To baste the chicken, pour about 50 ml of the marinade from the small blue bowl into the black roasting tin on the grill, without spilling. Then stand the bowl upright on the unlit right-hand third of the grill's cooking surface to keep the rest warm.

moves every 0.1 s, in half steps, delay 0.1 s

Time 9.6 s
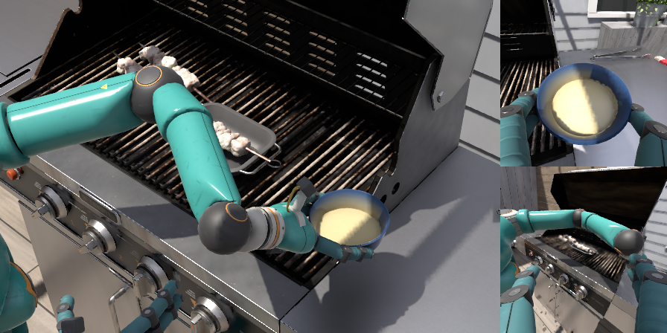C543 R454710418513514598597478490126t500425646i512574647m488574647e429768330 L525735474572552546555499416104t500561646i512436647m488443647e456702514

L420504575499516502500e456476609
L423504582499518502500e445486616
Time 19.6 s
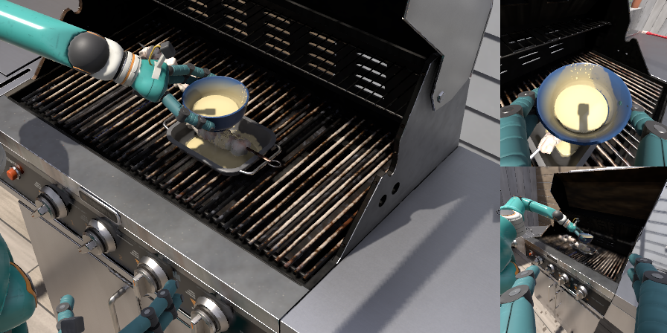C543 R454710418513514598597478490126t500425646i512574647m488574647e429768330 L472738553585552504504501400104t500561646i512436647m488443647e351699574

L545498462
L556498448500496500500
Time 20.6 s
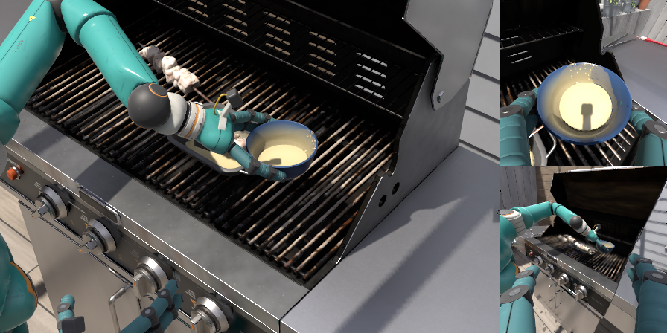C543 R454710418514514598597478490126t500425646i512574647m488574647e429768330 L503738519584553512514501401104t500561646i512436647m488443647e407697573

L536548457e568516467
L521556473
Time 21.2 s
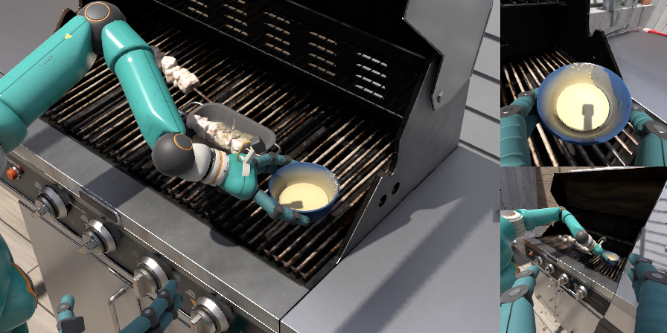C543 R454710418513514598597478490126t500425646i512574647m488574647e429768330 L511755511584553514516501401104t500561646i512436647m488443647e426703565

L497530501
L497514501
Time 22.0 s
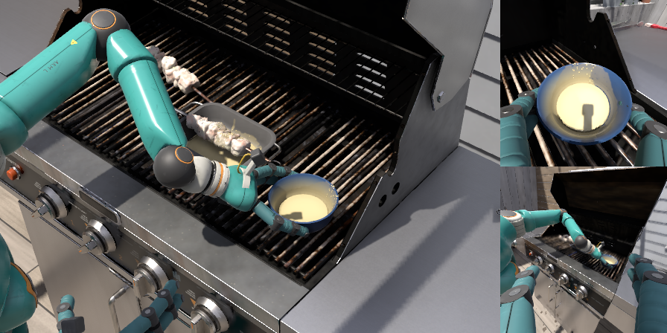C543 R454710418513514598597478490126t500425646i512574647m488574647e429768330 L511761511584553514516501401104t500561646i512436647m488443647e427707565

L498510499
L498510499
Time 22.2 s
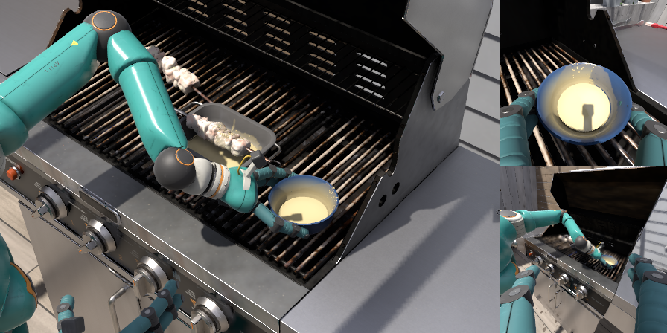C543 R454710418513514598597478490126t500425646i512574647m488574647e429768330 L511762511584552514516501401104t500561646i512436647m488443647e427708565

L500498500
hold
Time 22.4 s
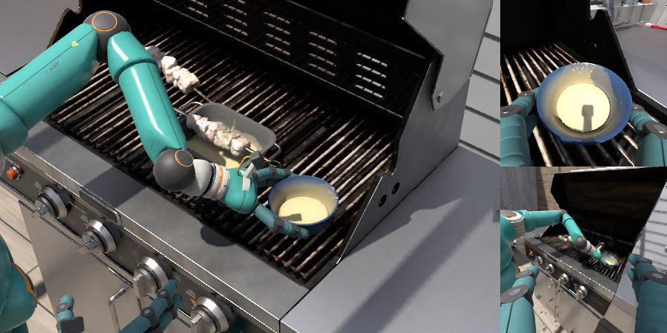C543 R454710418513514598597478490126t500425646i512574647m488574647e429768330 L511762511584552514516501401104t500561646i512436647m488443647e427708565

hold
hold
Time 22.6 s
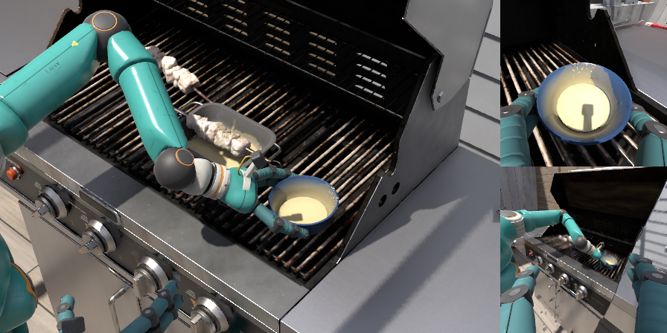C543 R454710418513514598597478490126t500425646i512574647m488574647e429768330 L511762511584553514515501401104t500561646i512436647m488443647e427708565

hold
hold
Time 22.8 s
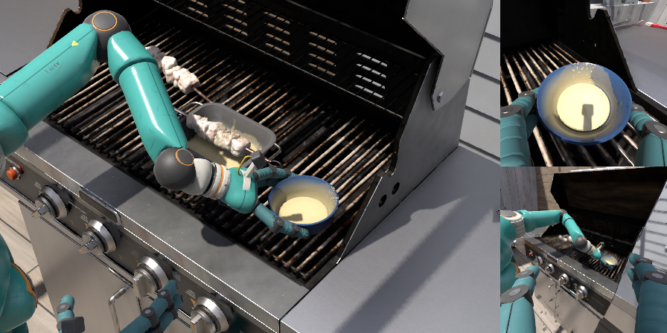C543 R454710418513514598597478490126t500425646i512574647m488574647e429768330 L511762511584553514515501401104t500561646i512436647m488443647e427708565

hold
hold
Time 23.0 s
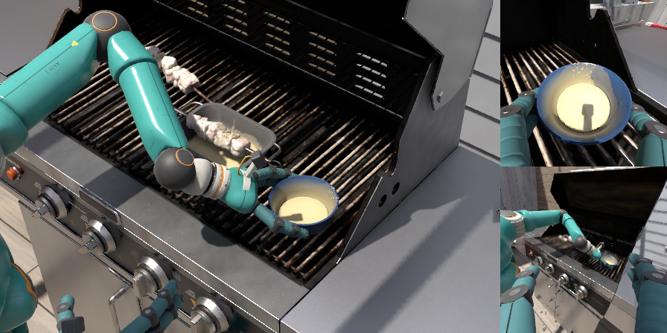C543 R454710418513514598597478490126t500425646i512574647m488574647e429768330 L511762511584553514516501401104t500561646i512436647m488443647e427708565

hold
hold
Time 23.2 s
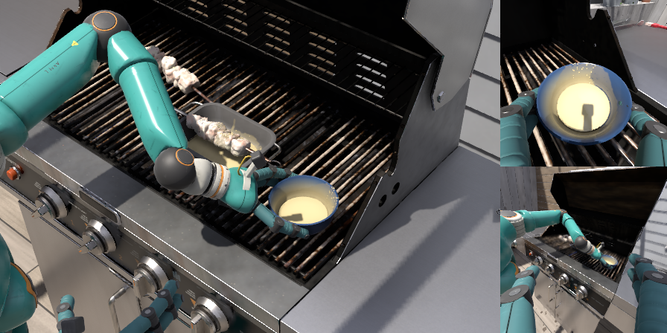C543 R454710418513514598597478490126t500425646i512574647m488574647e429768330 L511762511584553514516501401104t500561646i512436647m488443647e427708565

L500500500t500473501i500521502m500523500
Lt500492501i500506501m500507501
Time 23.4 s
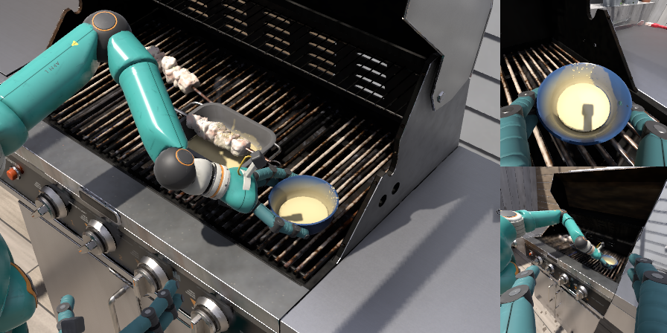C543 R454710418513514598597478490126t500425646i512574647m488574647e429768330 L511762511584553514516501401104t500561646i512436647m488443647e427708565

Lt500501500i500499500m500499500
Lt500502500i500498500m500498500
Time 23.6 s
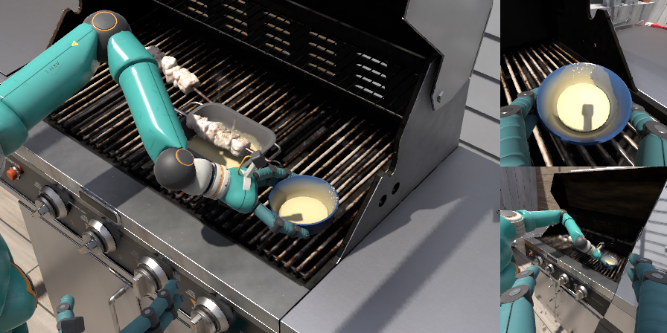C543 R454710418513514598597478490126t500425646i512574647m488574647e429768330 L511762511584552514516501401106t500562646i512435647m488442647e427708565

Lt500503500i500497501m500497500
Lt500504500i500496501m500495500
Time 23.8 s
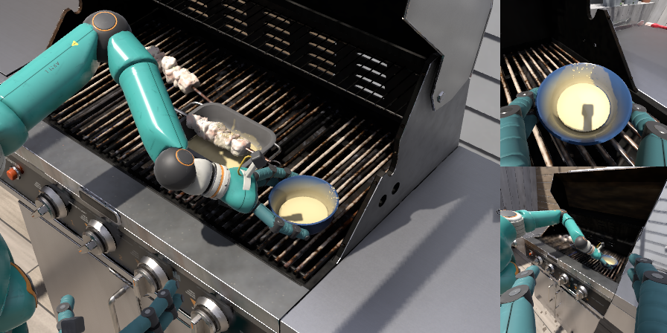C543 R454710418513514598597478490126t500425646i512574647m488574647e429768330 L511762511584552514516501401110t500564645i512433647m488441647e427708565

Lt500510500i500494500m500487500
Lt500508500m500488500
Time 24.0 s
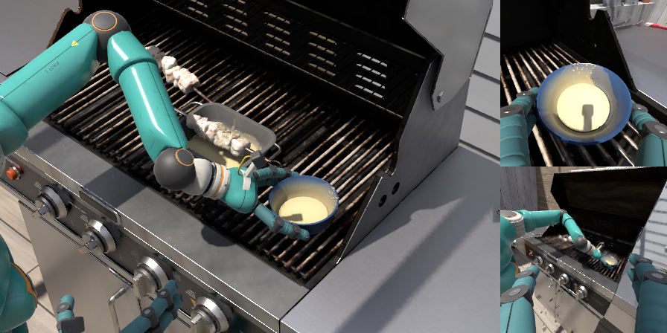C543 R454710418513514598597478490126t500425646i512574647m488574647e429768330 L511762511584552514516501401116t500567645i512430647m488438647e427708565

Lt500507500m500491500
hold
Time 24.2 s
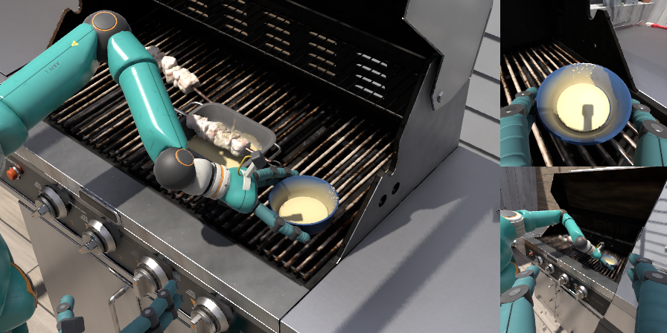C543 R454710418513514598597478490126t500425646i512574647m488574647e429768330 L511762511584552514516501401126t500573645i512426647m488428647e427708565

Lt500501500
hold
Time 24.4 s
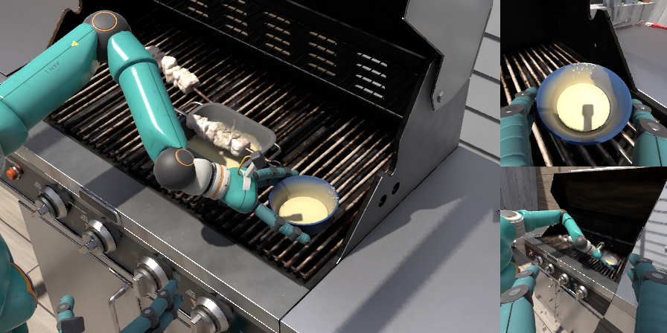C543 R454710418513514598597478490126t500425646i512574647m488574647e429768330 L511762511584552514516501401126t500576645i512426647m488426647e427708565

L496498500
L487492499
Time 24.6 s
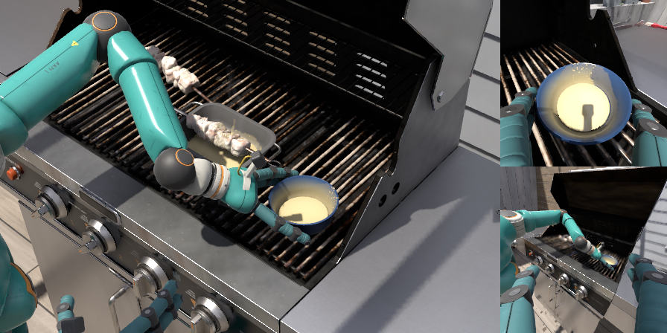C543 R454710418513514598597478490126t500425646i512574647m488574647e429768330 L511762511584552514516501401126t500575645i512426647m488426647e427708565

L474484496
L459472491
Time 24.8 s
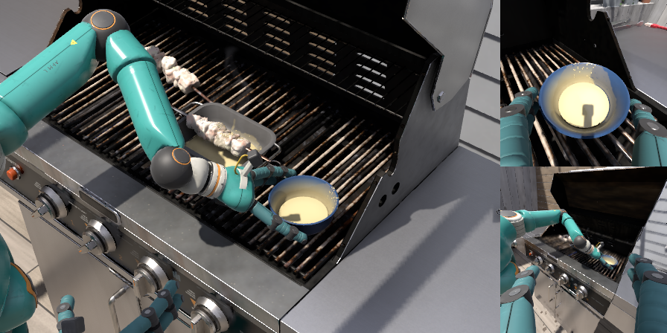C543 R454710418513514598597478490126t500425646i512574647m488574647e429768330 L509761511584552514516501401126t500575645i512426647m488426647e427708565

L447458491
L449438492
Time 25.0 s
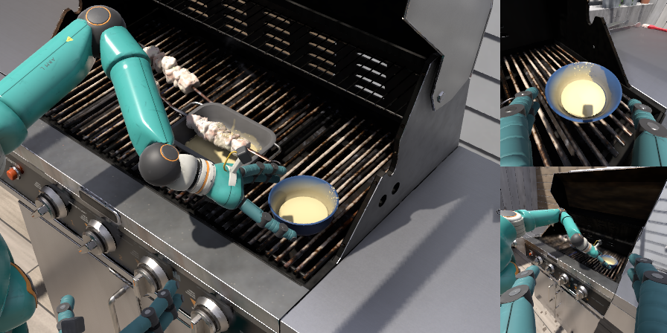C543 R454710418513514598597478490126t500425646i512574647m488574647e429768330 L504757509584552514515501401126t500575645i512426647m488426647e425706566

L458424493
L474416496e472454504
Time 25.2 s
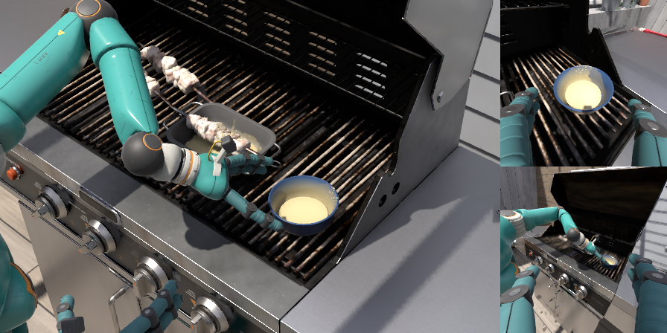C543 R454710418513514598597478490126t500425646i512574647m488574647e429768330 L498750509584552513515501401126t500575645i512426647m488426647e422703568

L489412498
L496416500
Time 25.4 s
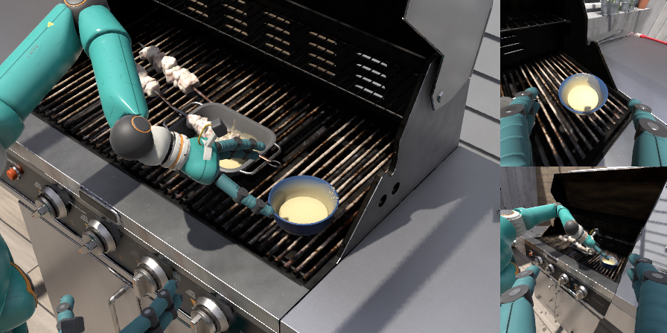C543 R454710418513514598597478490126t500425646i512574647m488574647e429768330 L496740508584552514515501401126t500575645i512426647m488426647e418698568

L498428499
L500444500
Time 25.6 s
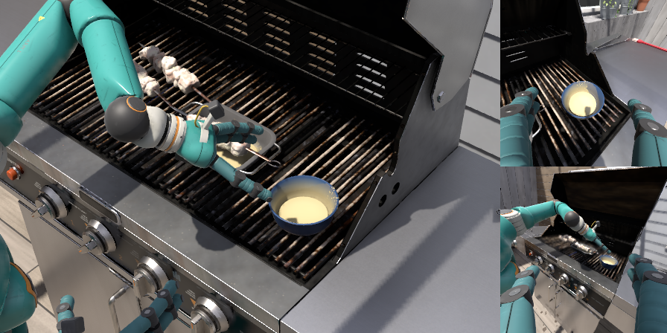C543 R454710418513514598597478490126t500425646i512574647m488574647e429768330 L495731508584553514515501401126t500575645i512426647m488426647e416694568

L500464500
L500482500
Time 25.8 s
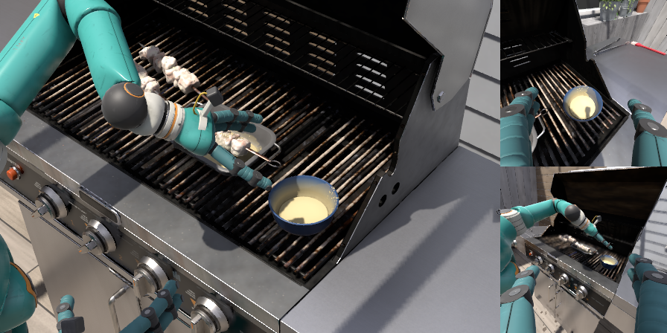C543 R454710418513514598597478490126t500425646i512574647m488574647e429768330 L495726508584553513515501401126t500575645i512426647m488426647e415692568

hold
hold
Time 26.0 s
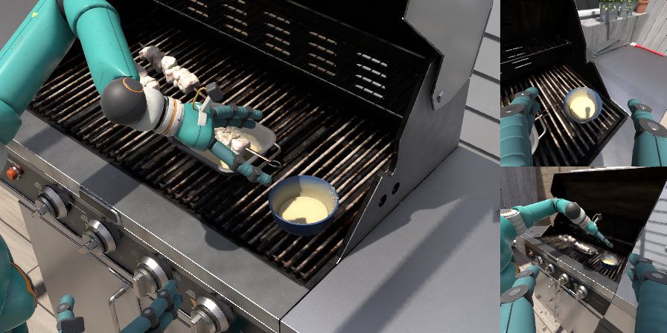C543 R454710418513514598597478490126t500425646i512574647m488574647e429768330 L495724508584553513515501401126t500575645i512426647m488426647e414691568

L500500500
hold
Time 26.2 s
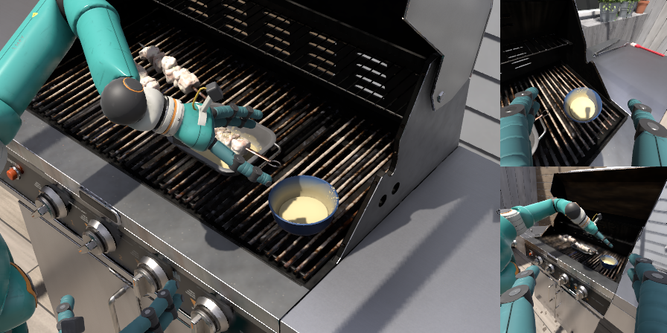C543 R454710418513514598597478490126t500425646i512574647m488574647e429768330 L495724508584553514515501401126t500575645i512426647m488426647e414691568

hold
hold
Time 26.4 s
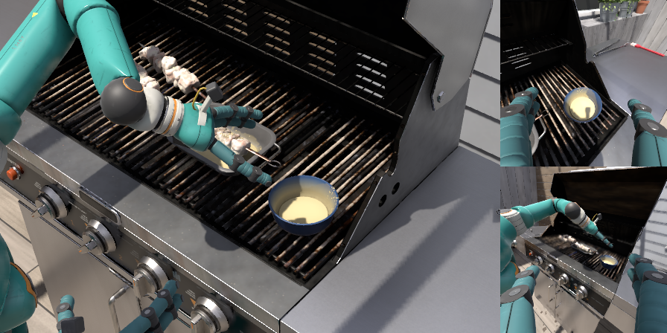C543 R454710418513514598597478490126t500425646i512574647m488574647e429768330 L495724508584553514515501401126t500575645i512426647m488426647e414691568

hold
hold
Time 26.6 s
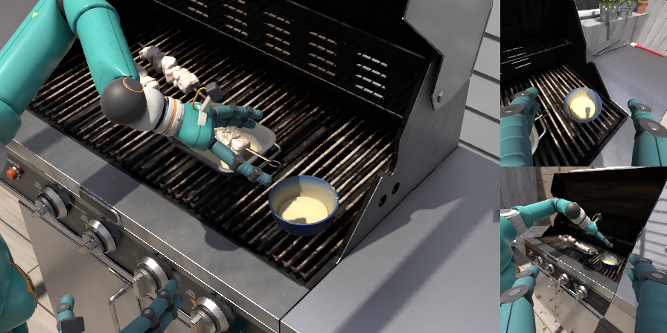C543 R454710418513514598597478490126t500425646i512574647m488574647e429768330 L495724508584553514515501401126t500575645i512426647m488426647e414691568

hold
hold
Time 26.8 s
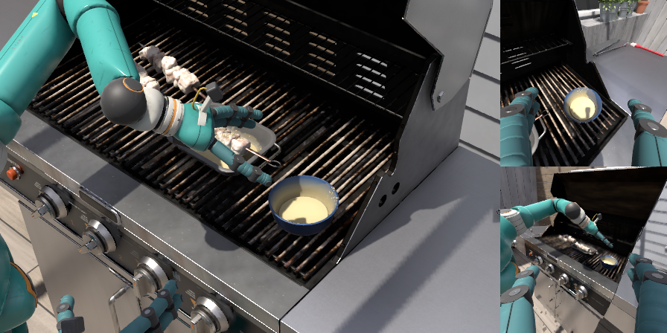C543 R454710418513514598597478490126t500425646i512574647m488574647e429768330 L495724508584553514515501401126t500575645i512426647m488426647e414691568

hold
hold
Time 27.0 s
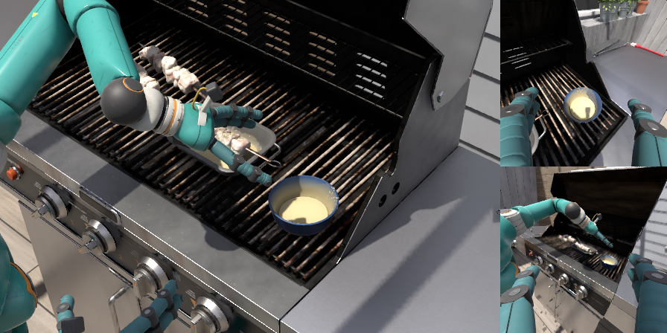C543 R454710418513514598597478490126t500425646i512574647m488574647e429768330 L495724508584553514515501401126t500575645i512426647m488426647e414691568

hold
hold
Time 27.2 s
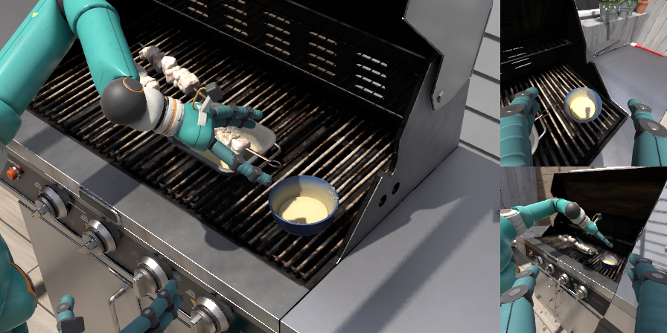C543 R454710418513514598597478490126t500425646i512574647m488574647e429768330 L495724508584553514515501401126t500575645i512426647m488426647e414691568

hold
hold
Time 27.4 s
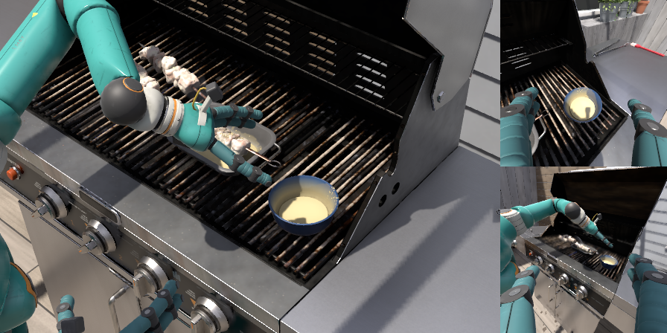C543 R454710418513514598597478490126t500425646i512574647m488574647e429768330 L495724508584553514515501401126t500575645i512426647m488426647e414691568

done
